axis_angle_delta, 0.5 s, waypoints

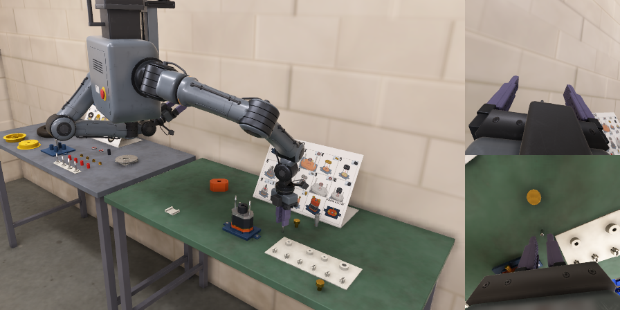R 437 -408 904, 0 1 -100, 9 -100 -1, 20. L 328 233 1246, 86 0 51, 0 -100 0, 94. Base. Camera -401 -1396 1640, 49 80 -35, 85 -52 2

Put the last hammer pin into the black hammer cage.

right position: 0.0 0.0 -1.5; rotation: -0.20 -0.27 0.94 0.1
left position: 0.0 0.0 0.0; rotation: 0.26 0.96 0.04 0.1
base: 0.0 0.0 0.0
